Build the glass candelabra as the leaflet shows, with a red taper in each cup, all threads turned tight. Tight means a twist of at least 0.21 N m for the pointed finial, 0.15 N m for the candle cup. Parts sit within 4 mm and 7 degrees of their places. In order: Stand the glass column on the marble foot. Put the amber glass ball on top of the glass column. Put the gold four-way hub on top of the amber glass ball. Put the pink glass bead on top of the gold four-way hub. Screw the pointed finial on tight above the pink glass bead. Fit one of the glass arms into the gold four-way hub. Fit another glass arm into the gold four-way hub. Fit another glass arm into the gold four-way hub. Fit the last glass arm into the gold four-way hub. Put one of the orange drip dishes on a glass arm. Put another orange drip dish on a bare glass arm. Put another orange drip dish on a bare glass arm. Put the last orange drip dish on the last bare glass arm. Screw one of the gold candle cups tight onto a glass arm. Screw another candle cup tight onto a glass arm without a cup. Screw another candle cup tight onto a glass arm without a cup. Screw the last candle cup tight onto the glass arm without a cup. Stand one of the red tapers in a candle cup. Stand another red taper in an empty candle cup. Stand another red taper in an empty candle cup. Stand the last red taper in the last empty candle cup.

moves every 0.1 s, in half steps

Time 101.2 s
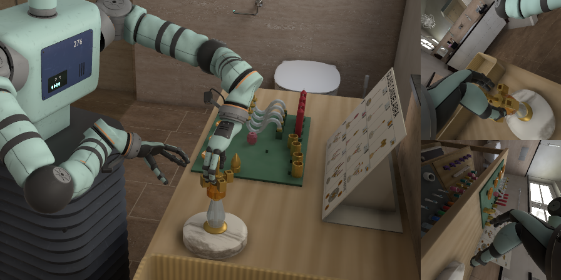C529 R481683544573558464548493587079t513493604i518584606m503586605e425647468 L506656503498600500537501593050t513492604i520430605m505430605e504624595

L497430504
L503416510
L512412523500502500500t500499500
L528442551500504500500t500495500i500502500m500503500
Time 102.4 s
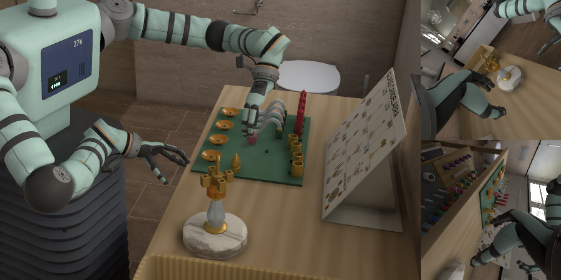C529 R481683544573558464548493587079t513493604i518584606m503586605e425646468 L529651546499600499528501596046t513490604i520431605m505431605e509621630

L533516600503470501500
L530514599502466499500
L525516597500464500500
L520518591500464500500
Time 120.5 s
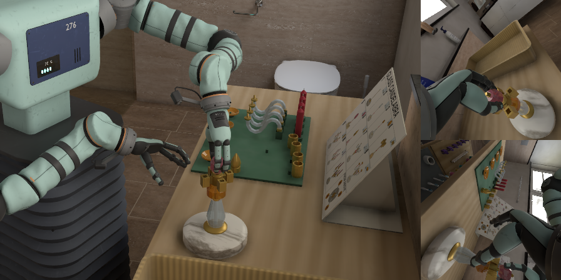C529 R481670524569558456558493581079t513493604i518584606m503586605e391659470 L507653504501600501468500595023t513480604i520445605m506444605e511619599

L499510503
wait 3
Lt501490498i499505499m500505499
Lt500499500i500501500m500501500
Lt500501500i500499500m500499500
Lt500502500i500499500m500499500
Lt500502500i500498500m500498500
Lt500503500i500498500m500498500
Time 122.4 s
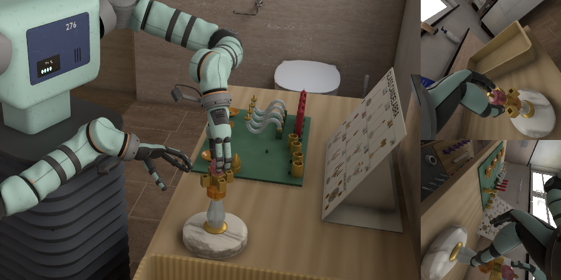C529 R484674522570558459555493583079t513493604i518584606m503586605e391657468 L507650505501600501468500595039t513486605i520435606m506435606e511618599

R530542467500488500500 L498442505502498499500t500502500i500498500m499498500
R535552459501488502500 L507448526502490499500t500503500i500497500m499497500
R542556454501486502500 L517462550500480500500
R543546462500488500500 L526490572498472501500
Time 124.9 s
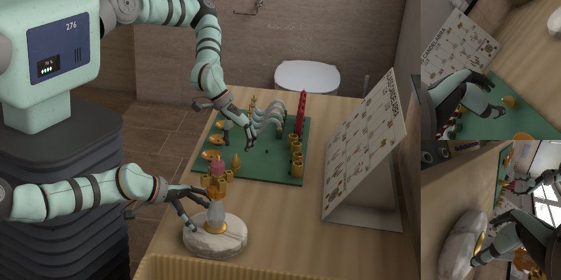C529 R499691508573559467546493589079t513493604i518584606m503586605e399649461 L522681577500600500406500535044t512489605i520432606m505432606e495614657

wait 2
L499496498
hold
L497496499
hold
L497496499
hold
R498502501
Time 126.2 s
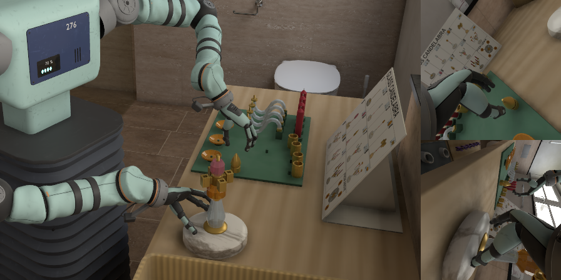C529 R499693509573559467546493589079t511493604i518584606m503586605e398650462 L522681577500600500406500535044t512489605i520432606m505432606e495614657

R499508498
R501508497
Rt505500501i501503499
R500508496t506500501i502503499
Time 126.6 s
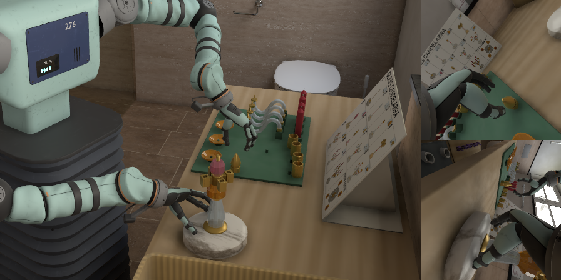C529 R499694509574559466546494589079t508493604i516584606m503586605e398651463 L522681577500600500406500535044t512489605i520432606m505432606e496614656

Rt507500501
R500508496t509500501
Ri504504499
R500508496t511500501i504504498
Rt512500501i504504498
Rt513500501i505503498
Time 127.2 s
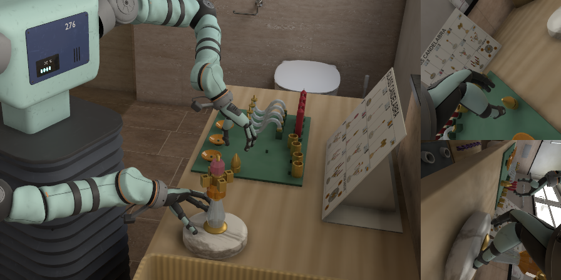C529 R499694509574559466546494589079t508493604i516584606m503586605e398651463 L522681577500600500406500535044t512489605i520432606m505432606e496614656

Ri505504497
Rt514500501i505505497 L499500498
Rt507503501i502502499m500499500 L498508496
R500510496503498501500t505507502i501497502m500498500 L497518495498500501500
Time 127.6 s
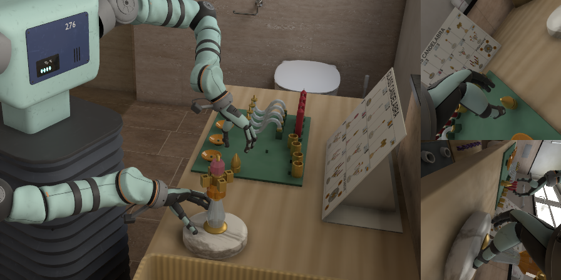C529 R499694509574559466546494589080t508494604i516586604m503586605e398651463 L522683577500600500406500535044t512489605i520432606m505432606e495615656

Rt504506502 L498528496
Rt505504502 L499536498
R501508497t506503502i502498501 L499540498
Rt506502501 L499538498
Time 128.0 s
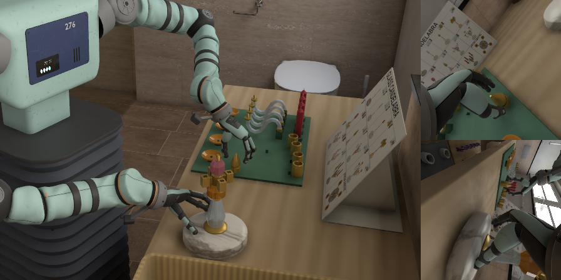C529 R499694509574559467545493589078t506494604i515585605m503584605e398651463 L522691576500600500406500535044t512489605i520432606m505432606e494621655

R503510496 L499528498
L500520500
R502510495 L500510500
Rt507502502i503500500m500501500
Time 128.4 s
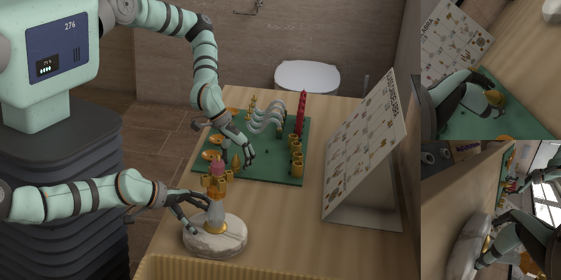C529 R499694509574559467545493589079t505493603i514585605m503584605e398651463 L522695577500600500406500535044t512489605i520432606m505432606e493624654

R502512495
Lt500496500i500503500m500503500
Rt507504502i504499501m500499500 Lt500494500i500505500m500506500
Rt507508503i504496501m500498500 Li500505500
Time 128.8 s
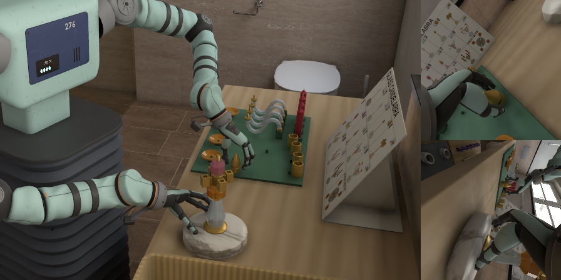C529 R499694509574559467545493589078t505494604i514585605m503584605e398651463 L522695577500600500406500535037t513485605i520435606m505436606e493624654

Rt507510503i504495501m500497500 Lt500495500i500506500m500506500
Rt508509503m500498500 Lt500496500i500506500m500506500
R503510496t508506502i504496501 Lt500496500i500506500m500506500
Rt508504502i504497501m500501500 Lt500496500i500506500m501506500
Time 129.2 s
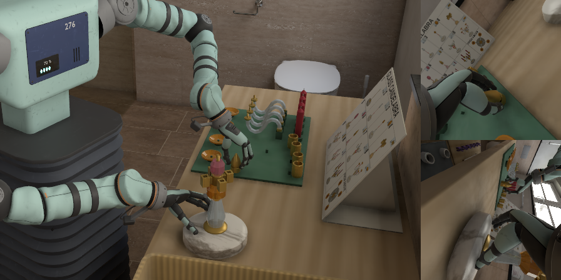C529 R499694509574559467545493589077t505494604i514585605m503582605e398651463 L522695577500600500406500535025t513481605i520442606m505443606e493624654

Rt508503502i504498501 Lt500496500i500507500m501506500
Rt508503502i504499501m500502500 Lt500500499i500507500m500501500
Rt508502502 Lt500496499i500503499m500503498
Rt508501501 Lt501488497i499504498m499506497
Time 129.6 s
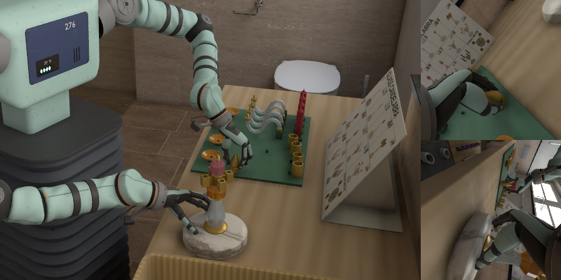C529 R499694509574559467545493589078t504494604i514586605m503584605e398651463 L522695577500600500406500535023t512481604i520447606m506445605e493624654

Rm500501500 Lt502480495i499506497m499509496
Lt501484496i499505498m500507498
Lt501487497i499506498
Rt508501502
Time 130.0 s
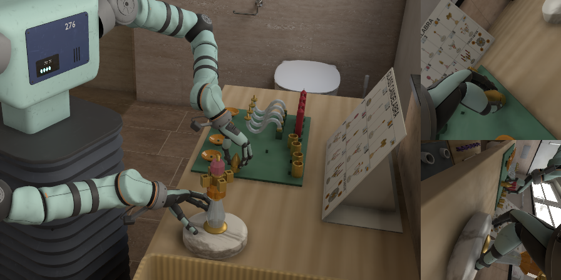C529 R499694509574559467545493589079t504493603i514585605m503584606e398651463 L522695577500600500406500535020t513478604i520447605m506445606e493624654

hold
Ri504500500
Rt508500501
hold
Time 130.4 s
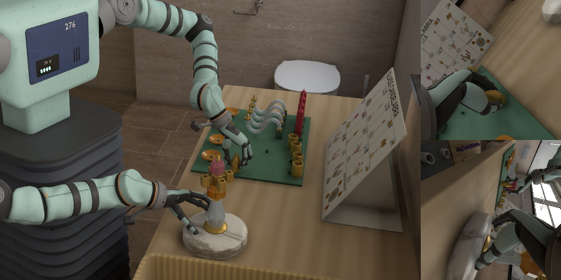C529 R499694509574559467545493589079t504494604i514586605m503584606e398651463 L522695577500600500406500535020t513478604i520447605m506445606e493624654

L502498499
hold
hold
hold
R502512495 L501492497
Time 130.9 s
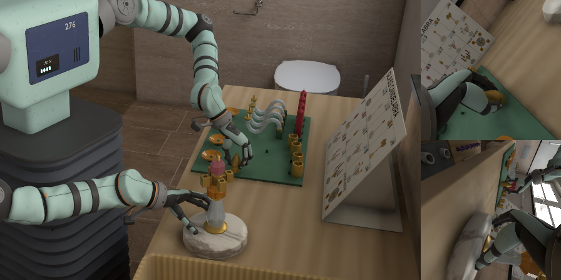C529 R499694509574559467545493589079t504493603i514586605m503584606e398651463 L522695577500600500406500535020t513478604i520447605m506445606e493624654

L501486497
L499482498
L499478498
L501466497t501486496m499508496
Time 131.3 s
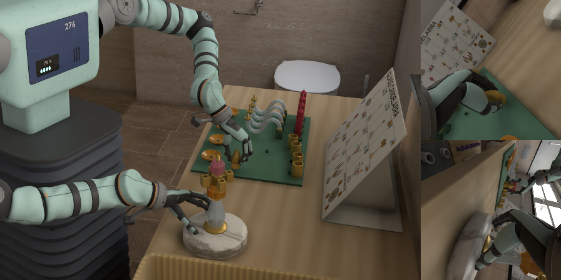C529 R499695509574558467545493589079t504494603i514586605m503584606e398651464 L522691576500600499406500535020t513478604i520447605m506445606e494623655

L502456495t501484496i498507498m499509496
L500444478500508500500t502483495i498508498m499510496
L499436458500516500500t502482494i498509497
L499428442500522500500i499509497
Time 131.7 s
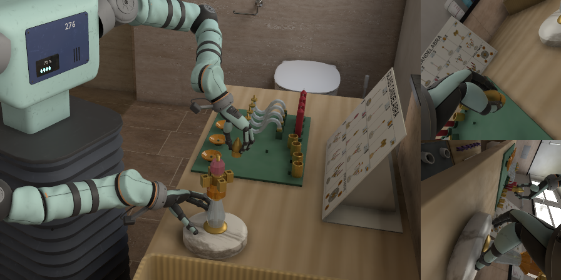C529 R499695509574558467545493589079t504494603i514586605m503584606e398651464 L522679570500600499409501542019t513477604i520447605m505445605e497618654

L498424431500528500500t501482495
L498422425501528502500
L498422425501526502500
L495428420500520500500
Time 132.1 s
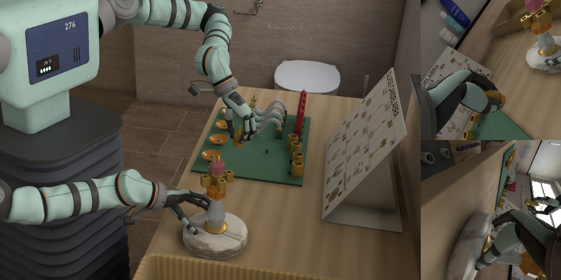C529 R499694509574558467545493589079t504494603i514586605m503584606e398651464 L521662554500600500420500560018t513477604i520447605m505445605e504614644

L489436413500512500500e538492425
L484448407500502500500e537498405
L479458403498492501500e531504394
L478462404498482501500
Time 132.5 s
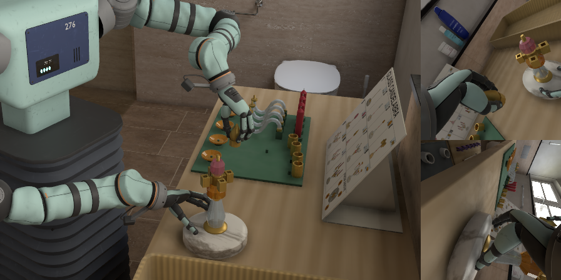C529 R499695509574558467545493589079t504494603i514586605m503584606e398651464 L517652534499600500419500559018t513477604i520447605m505445605e512613624

L478460408500472500500
R502510495 L479458423499468498500
L481458440499466498500
L483458453500464500500
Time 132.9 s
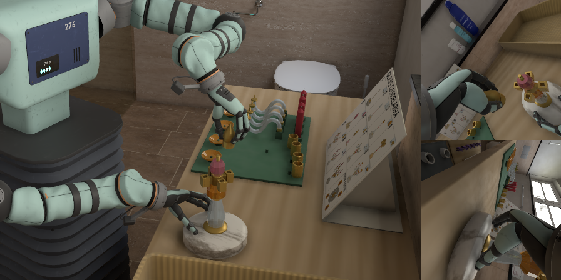C529 R499694509574559467545493589079t504494604i514586605m503585606e398651464 L513643518500600500407500537018t513477604i520447605m505445605e514609600

L486458460500462500500
L486460460500462500500
L484460461500464500500
L485462463500466500500
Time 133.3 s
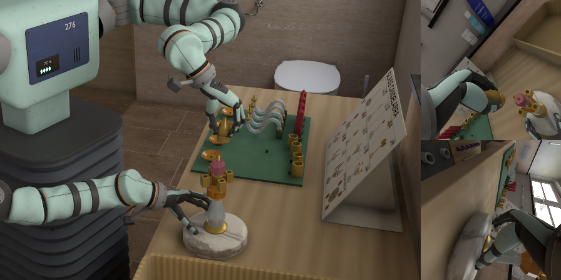C529 R499694509574559467545493589079t504494604i514586605m503585605e398651464 L509635510500600500400500509018t513477604i520447605m505445605e512596584

L486466464500468500500
L490482471500474500500e477452451
L494500480500482500500e483470466
L497516490498490501500t500483494e492494484
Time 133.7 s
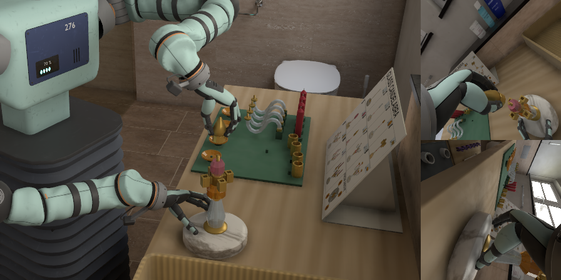C529 R499695509574559467545493589079t504494604i514586604m503585605e398651463 L507633504500600500400500491018t513477604i520447605m505445605e507586573

L501522497
L501512502
hold
hold
hold
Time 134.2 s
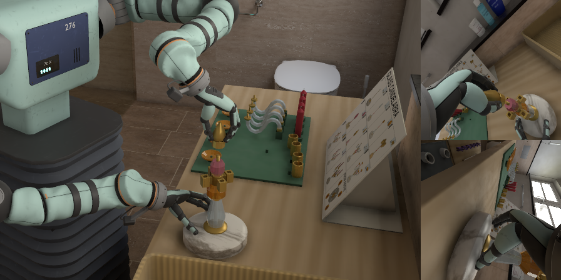C529 R499694509574559467545493589079t504494604i514586604m503585605e398651463 L507636504500600499400500491018t513477604i520447605m505445605e507587573

hold
hold
L501500502
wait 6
L501500502502500499500
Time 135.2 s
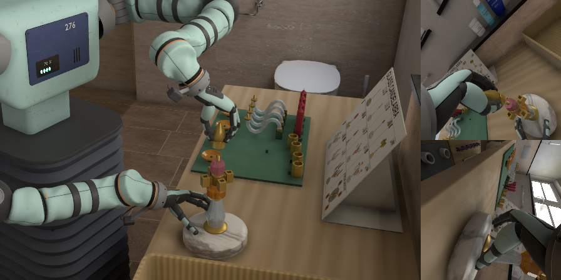C529 R499694509574559467545493589079t504494604i514586604m503585605e398651463 L507636504500600500400500491018t513477604i520447605m505445605e507587573

L501504502
L500506500
L500508500
L500506500
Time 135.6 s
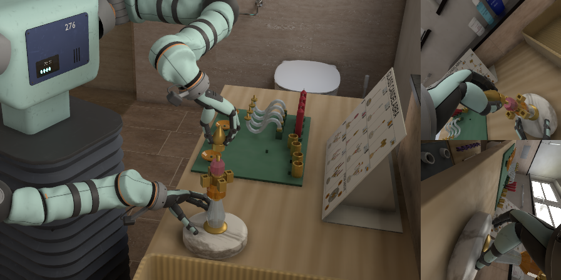C529 R499694509574559467545493589079t504494604i514586604m503585605e398651463 L507638504500600500400500491018t513477604i520447605m505445605e507588572

L500506500
L500506500
L501506502
L501506502
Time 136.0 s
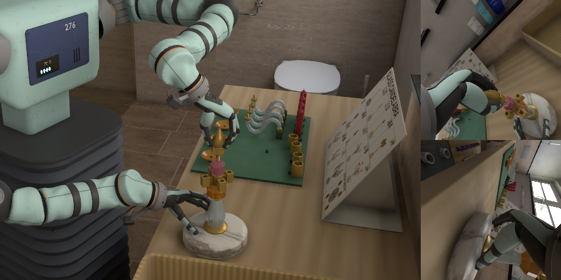C529 R499694509574559467545493589079t504494604i514586604m503585605e398651463 L507640504500600500400500491018t513477604i520447605m505445605e507589572

L503506501
L502506499
L500504500
L501504502
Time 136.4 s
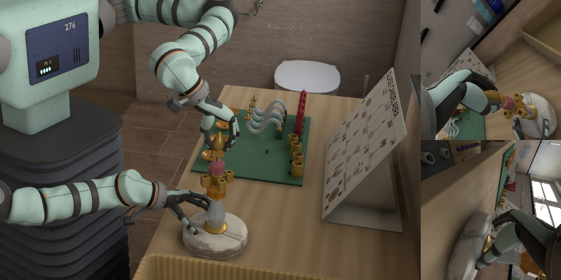C529 R499694509574559467545493589079t504494604i514586604m503585605e398651463 L507641504500600500400500491018t513477604i520447605m505445605e507590572

L501504502
L500504500
L500504500
L501506502
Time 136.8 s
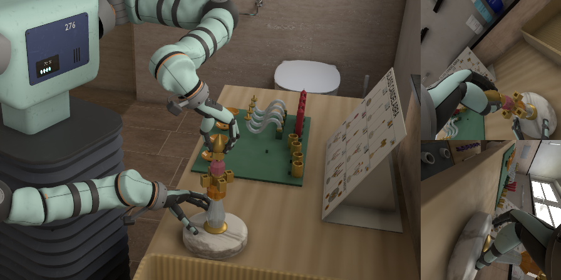C529 R499694509574559467545493589079t504494604i514586604m503585605e398651463 L507643504500600500400500491018t513477604i520447605m505445605e507591572

L501506502
hold
L501500502
hold
L501498502500500500500
hold
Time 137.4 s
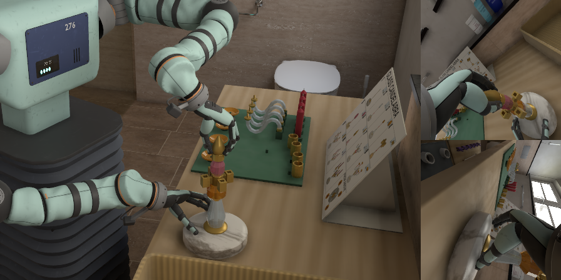C529 R499695509574559467545493589079t504494604i514586604m503585605e398651463 L507644504501600500400501491018t513478604i520448605m505446605e507592572

L501498502500510500500
L501498502500528500500
L501500502501548502500t499483495i498507498e516546539
L501500502501564502500
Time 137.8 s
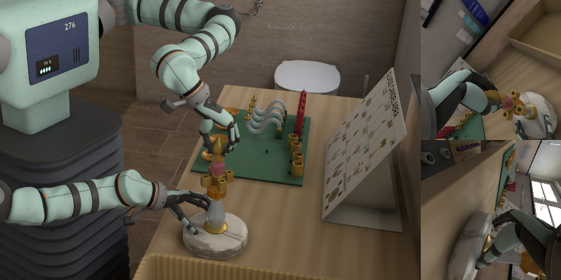C529 R499694509574559467545493589079t504494604i514587604m503585605e398651463 L507644504500600501402500518018t513477604i520447605m505446605e509597576

L499500503498574501500
L499500503498578501500
L499500503500580500500
L499500503500580500500
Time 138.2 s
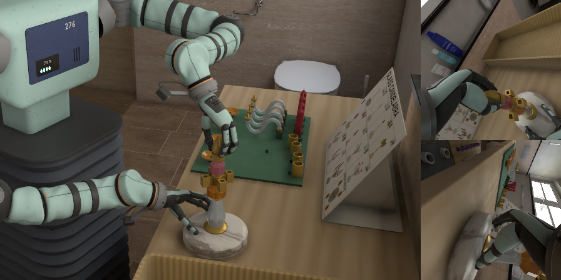C529 R499695509574559467545493589079t504494604i514587604m503585605e398651464 L506644504501600501428500569018t513477604i519447605m505446605e512606589

L502500504499580503500
L502500504499580503500
L502500504501578502500
L502500504501578502500t498484496
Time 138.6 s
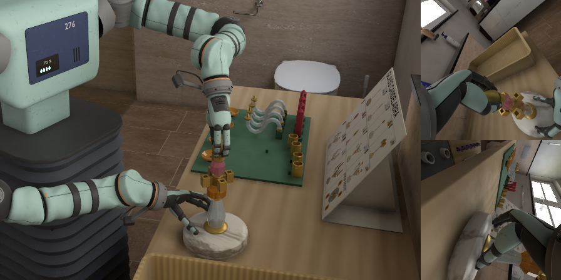C529 R499695509574559467545493589079t504494604i514587604m503585605e398651464 L506644504501600501480499598018t513477604i519447605m505445605e513610598

L502500504501578502500
L502500504500578500500e495518491
L502500504501578502500
L504500503501578502500
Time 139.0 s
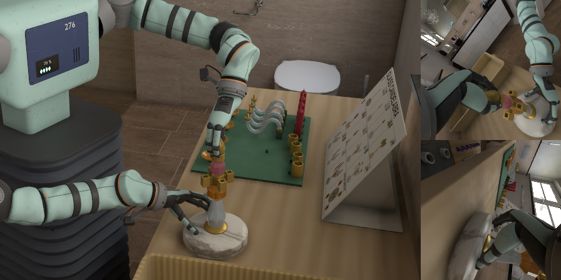C529 R499695509574559467545493589079t504494604i514587604m503585605e398651463 L506644505501600501538499593018t512477604i519447605m505445605e513613597

L503500501501580502500
L503500501501580502500
L503500501500580500500
L503500501500580500500
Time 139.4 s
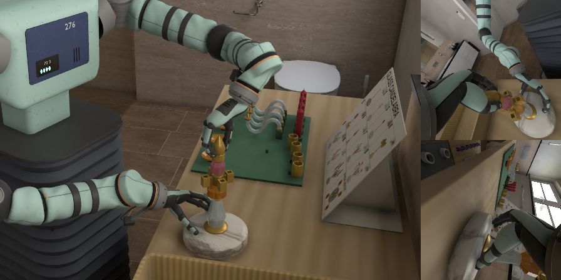C529 R499695509574558467545493589079t504494604i514587604m503585605e398651463 L507644505500600499584500554018t512477604i519447605m505445605e510612586

L503500501502570499500
L503500501502556499500
L500500500502538499500t500492498i500504499m500505498
L500500500502518499500t501500500i500499500m500501500
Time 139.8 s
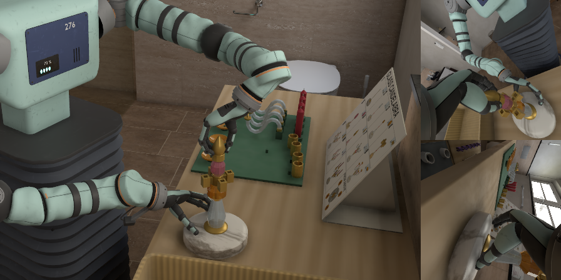C529 R499695509574558467545493589079t504494604i514587604m503585605e398651463 L507644505500600500598500521019t512478604i520447605m505445605e507608575

Lt500501500m500499500
Lt500501500i500498500m500498500
Lt499502500i500498500m500497500
Lt499502500i500497500m500497500
Lt500508500i500491500m500492500
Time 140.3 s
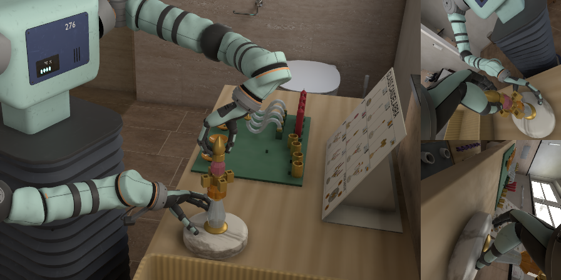C529 R499695509574559467545493589079t504494604i514587604m503585605e398651463 L507644505501600500598499520026t512481605i520443605m505441605e507608574

Lt500509500i500489500m500491500
Lt501507500i500491500
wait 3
Lm501500500
hold
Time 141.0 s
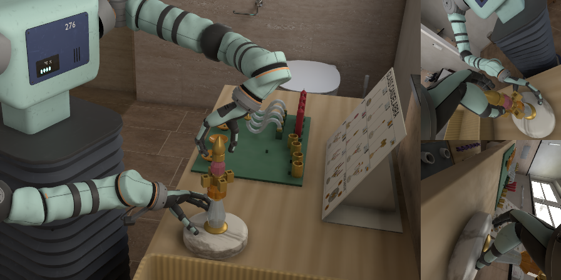C529 R499695509574559467545493589079t504494604i514587604m503585605e398651463 L507644505501600500598499520043t513489605i520433605m505433605e507608574

hold
L502496499500490500500
L502494499499476503500
L502494499499448503500
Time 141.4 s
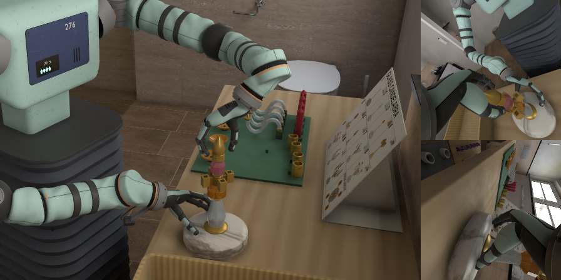C529 R499695509574559467545493589079t504494604i514587604m503585605e398651463 L507643505500600500594500534043t513489605i520433605m506433605e507608576

L501496502500420500500
L501498502500404500500
L500498500498398501500
L498498501498398501500
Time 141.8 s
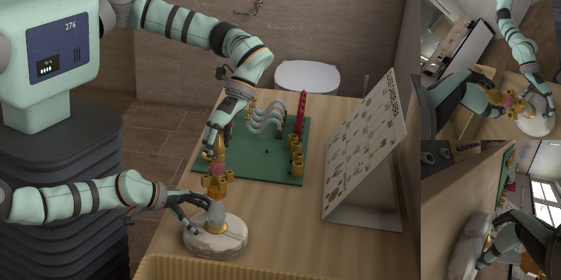C529 R499695509574559467545493589079t504494604i514587604m503585605e398651463 L507643505500600501548499588043t513489605i520433605m506433605e512612592

L498498501498400501500e510494551
L499498498498400501500
L499498498500400500500
L499498498500400500500e502480486
